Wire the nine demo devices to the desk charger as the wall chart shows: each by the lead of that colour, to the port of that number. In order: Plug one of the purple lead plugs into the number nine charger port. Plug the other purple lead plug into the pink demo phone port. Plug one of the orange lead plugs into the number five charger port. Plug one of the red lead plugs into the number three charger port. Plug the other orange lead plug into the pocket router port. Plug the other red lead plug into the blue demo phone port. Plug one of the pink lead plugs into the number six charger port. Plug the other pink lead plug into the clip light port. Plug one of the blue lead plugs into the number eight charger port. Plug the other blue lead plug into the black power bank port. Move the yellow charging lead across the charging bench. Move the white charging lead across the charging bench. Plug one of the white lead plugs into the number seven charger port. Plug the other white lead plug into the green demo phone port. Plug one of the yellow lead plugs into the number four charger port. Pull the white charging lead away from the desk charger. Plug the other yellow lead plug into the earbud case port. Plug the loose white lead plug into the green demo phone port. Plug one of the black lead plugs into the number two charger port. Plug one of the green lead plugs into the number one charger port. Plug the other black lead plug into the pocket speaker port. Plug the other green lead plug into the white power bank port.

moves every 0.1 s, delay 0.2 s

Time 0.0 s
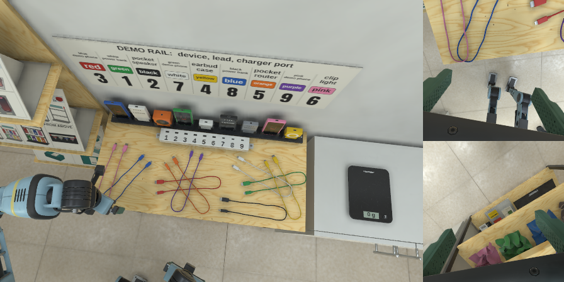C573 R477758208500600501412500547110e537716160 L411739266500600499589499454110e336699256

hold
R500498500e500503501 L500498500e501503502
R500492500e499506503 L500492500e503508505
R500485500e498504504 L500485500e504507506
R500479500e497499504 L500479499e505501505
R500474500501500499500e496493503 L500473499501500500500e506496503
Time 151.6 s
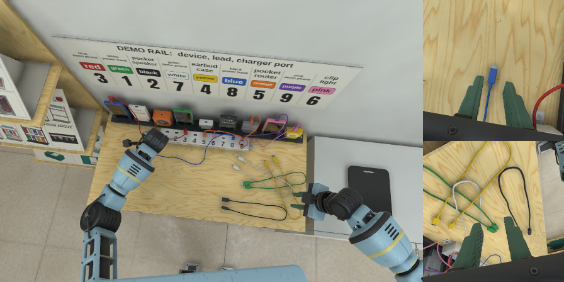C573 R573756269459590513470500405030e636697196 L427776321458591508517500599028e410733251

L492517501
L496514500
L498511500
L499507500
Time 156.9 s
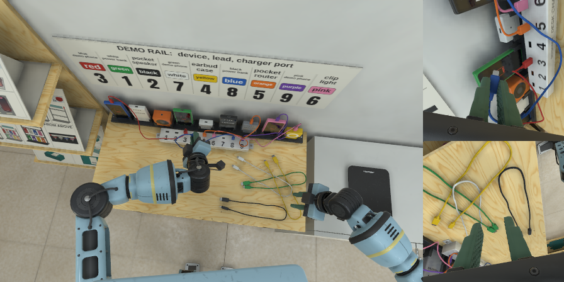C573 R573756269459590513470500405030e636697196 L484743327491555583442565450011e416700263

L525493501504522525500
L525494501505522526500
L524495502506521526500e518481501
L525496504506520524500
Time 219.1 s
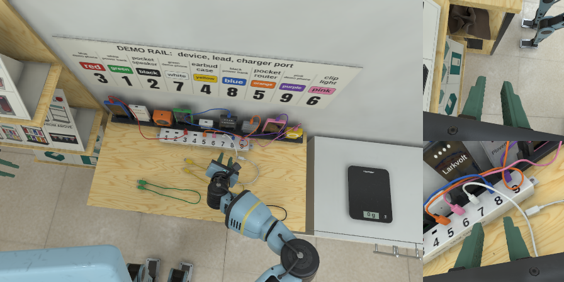C573 R514765311519565574586525456028e557702223 L323746294541591490477500403022e289699224

R517492486486519521500
R519492492486519521500
R520494499485520521500
R519497505486519521500
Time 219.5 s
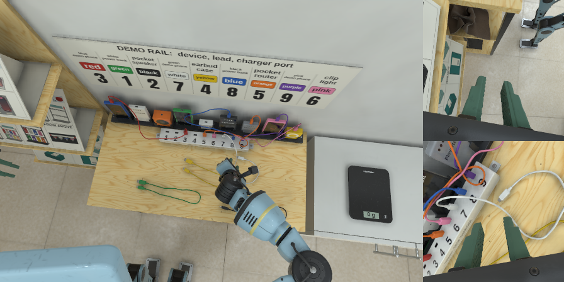C573 R521762304513584553558537428028e561698217 L323746294541591490477500403022e289699224

R516500510486519521500
R514502513486519521500
R512505515486519520500
R511509514486519520500
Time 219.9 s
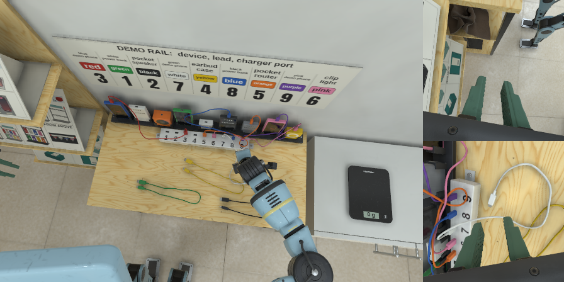C573 R530761308493595530517531407028e560697219 L323746294541591490477500403022e289699224

R509512513486519521500
R507516511487519520500
R503519507489516516500
R501521504492512512500
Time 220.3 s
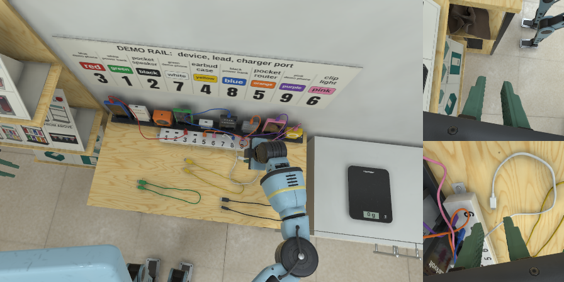C573 R534766313469594516482510402028e552704228 L323746294541591490477500403022e289699224

R500521502496507507500
R499519501
R499512501
R500504500
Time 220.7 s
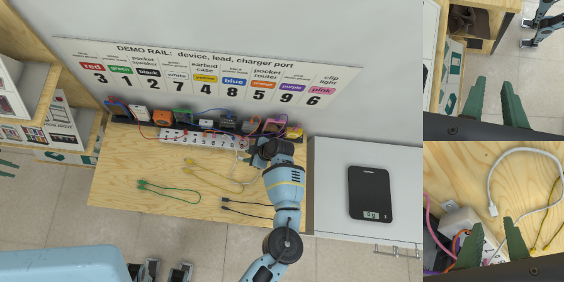C573 R534774314459590513470500404028e548709232 L323746294541591490477500403022e289699224

hold
hold
R496508501500500499497e498500503
R492515502500499499500e494503505
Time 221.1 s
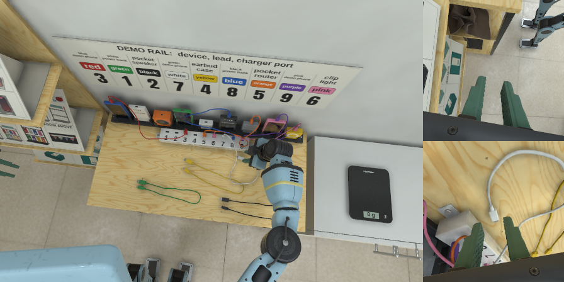C573 R534776314459590513471500404028e547711232 L323746294541591490477500403022e289699224

R492516502
R496514501
R498511500
R499507500
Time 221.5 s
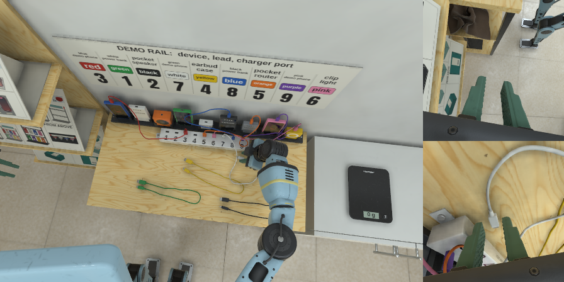C573 R531782315460591512471500404025e545712234 L323746294541591490477500403022e289699224

hold
R500502500
R500502500499500500500
hold
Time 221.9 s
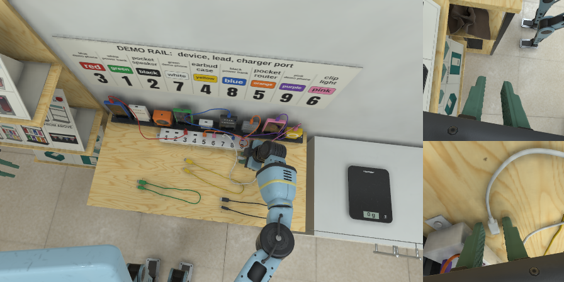C573 R531784315460591512471501404025e544714234 L323746294541591490477500403022e289699224

hold
R500502500500500500475
hold
hold
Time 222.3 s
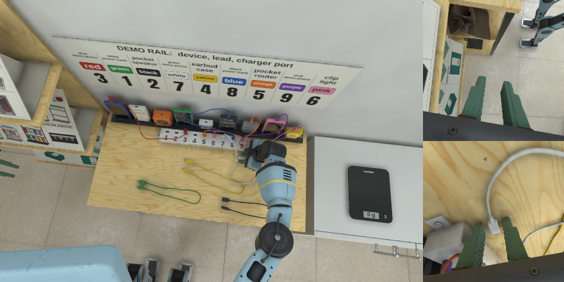C573 R531784315460591512471500404025e543714235 L323746294541591490477500403022e290699224

hold
R499499499
R499488499
R500473500501498498500
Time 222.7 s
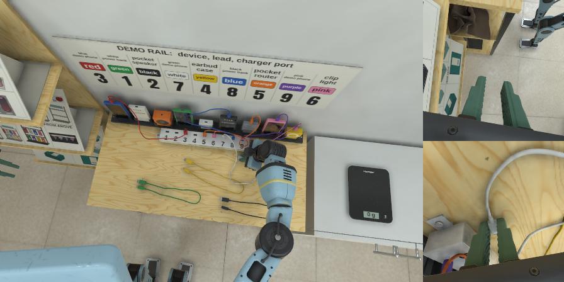C573 R531784315460591512471500404011e543714235 L323746294541591490477500403022e290699224

R502462501507490490500
R502459501512483482500e520468487
R495459503513481479500e515467490
R487462506514481479500e509472494
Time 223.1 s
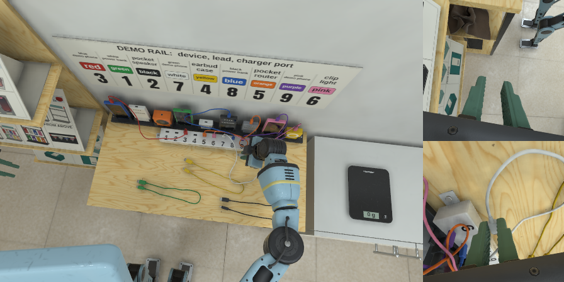C573 R531772316469594515482510402011e548708232 L323746294541591490477500403022e290699224

R477470508514480479500
R469476510514480479500
R464481511514480479500
R462482511514481479500
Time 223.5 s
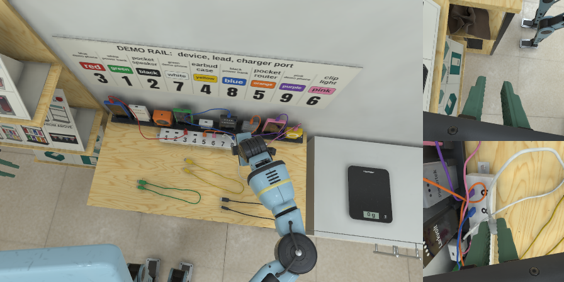C573 R524756318494595530518531406011e553695229 L323746294541591490477500403022e289699224

R461482511514481478500e485485513
R461482511514480478500e482485515
R461482511514480479500e481489515
R461482511515480479500e479489515
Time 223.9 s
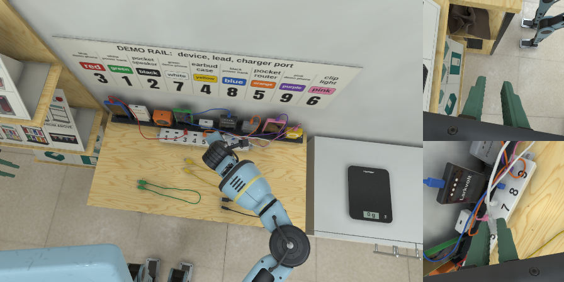C573 R507748323513585551555536425011e547689234 L323746294541591490477500403022e289699224

R460481511515480479500e479490514
R459482511514481479500e476491515
R459483512514481479500
R460483514514481479500
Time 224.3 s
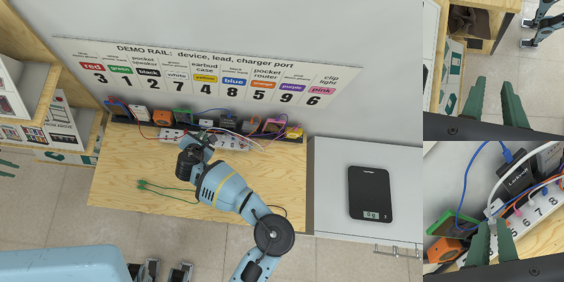C573 R489740328519566573585526454011e538684240 L323746294541591490477500403022e289699224

R465489517512483482500
R472495519510486486500
R480500519506492492500
R487503516502497497500
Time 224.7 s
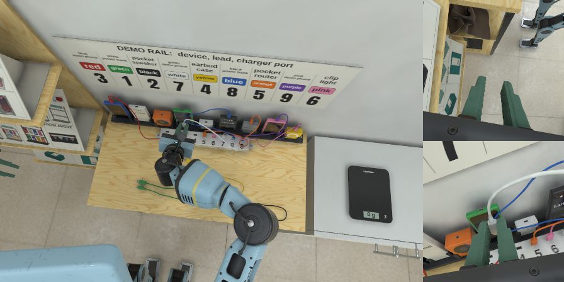C573 R473734335514545588598504482011e527682247 L323746294541591490477500403022e289699224

R493503509
hold
hold
hold
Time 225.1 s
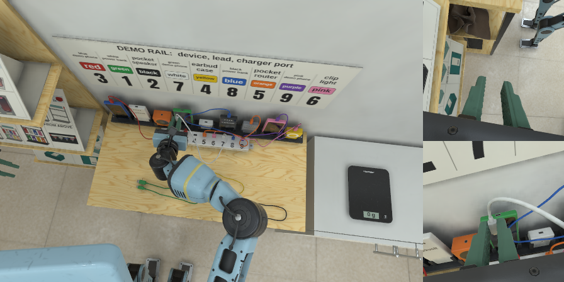C573 R468735341512542590599500487011e521684250 L323746294541591490477500403022e289699224

hold
hold
hold
hold
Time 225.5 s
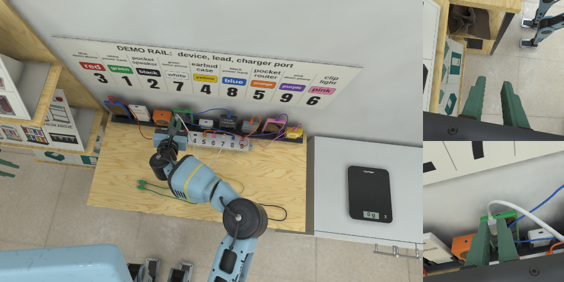C573 R468735341512542590599500487011e521684250 L323746294541591490477500403022e289699224

hold
hold
hold
hold
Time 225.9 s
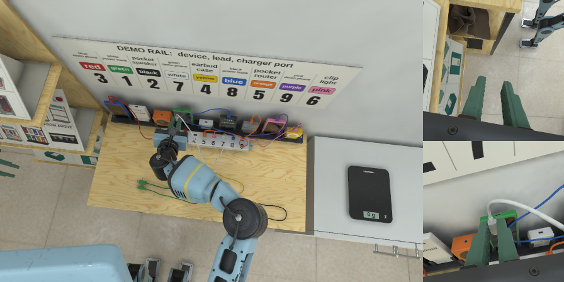C573 R468735341512542590599500487011e521684250 L323746294541591490477500403022e289699224

hold
hold
hold
R501501508
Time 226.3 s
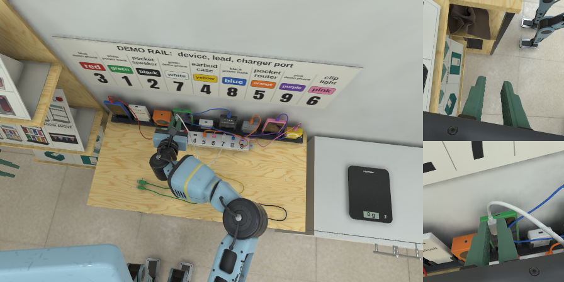C573 R468735341512542590599500487011e521684250 L323746294541591490477500403022e289699224

R503501516499500500500
R505502521
R505503522
R504504519499500501500
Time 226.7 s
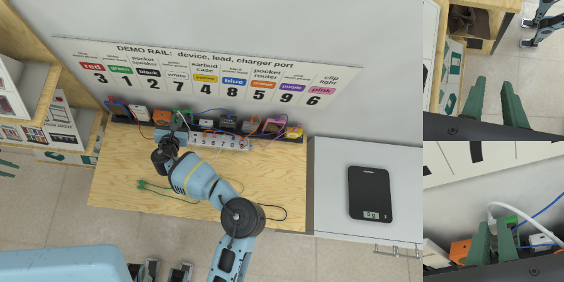C573 R469735345512542590599500487011e519685251 L323746294541591490477500403022e289699224

R503504513
R502505507
R501505504
hold
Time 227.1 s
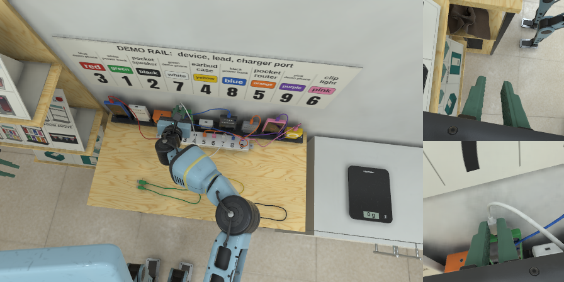C573 R471737353512543589599501487011e516687252 L323746294541591490477500403022e289699224

hold
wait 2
R500501500
R500503500
R501505500
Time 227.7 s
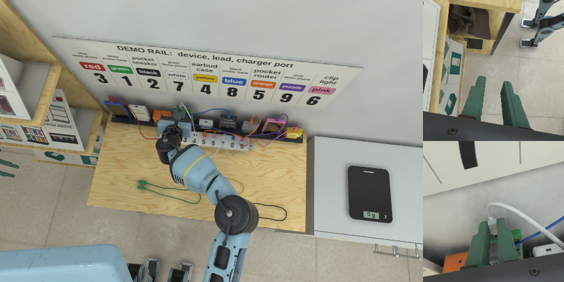C573 R471738353512543589599501487011e516688252 L323746294541591490477500403022e289699224

R501505500
R500506500
R500506500
R500507500
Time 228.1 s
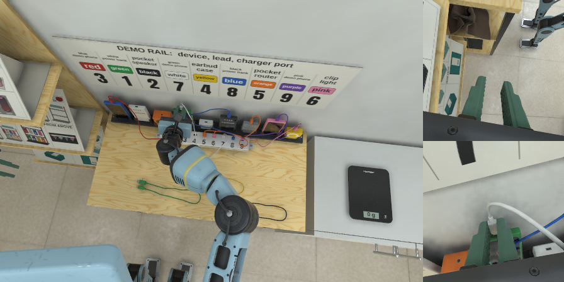C573 R471739353512543590599501487011e516689252 L323746294541591490477500403022e289699224

R500508500
R500509500
R500509500
R500509500
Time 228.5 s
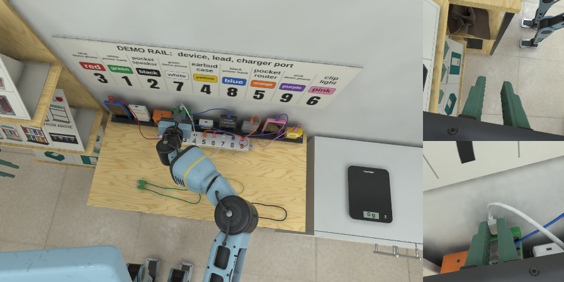C573 R471739353512542590599501487011e516690252 L323746294541591490477500403022e289699224

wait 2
R500510500
R500512500
R500513500
hold
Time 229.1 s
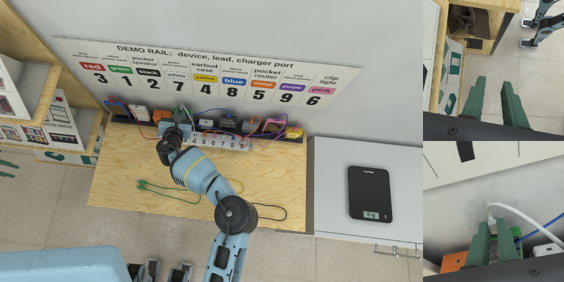C573 R471739353512541590599501487011e516691252 L323746294541591490477500403022e289699224

R500511500
R500512500
R500513500
R500514500
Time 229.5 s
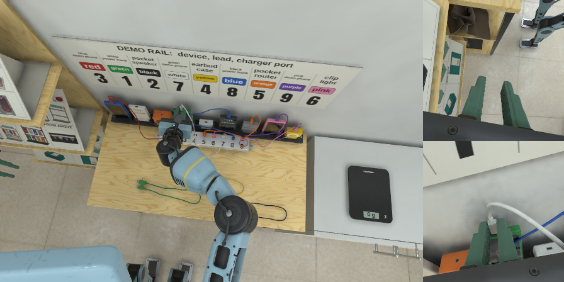C573 R471740353512541590599501486011e516691253 L323746294541591490477500403022e289699224

hold
hold
R500514500496499500500
R500513500
R500509500
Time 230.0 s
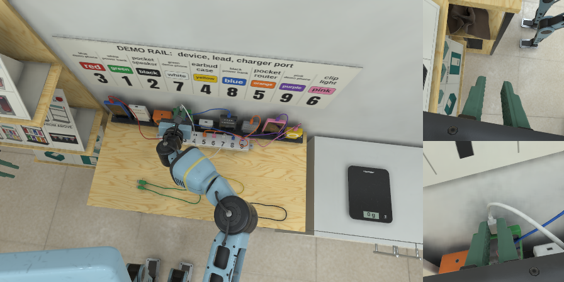C573 R471740353512540591599501487011e516691253 L323746294541591490477500403022e289699224

R500506500
R500503500
R500501500
hold
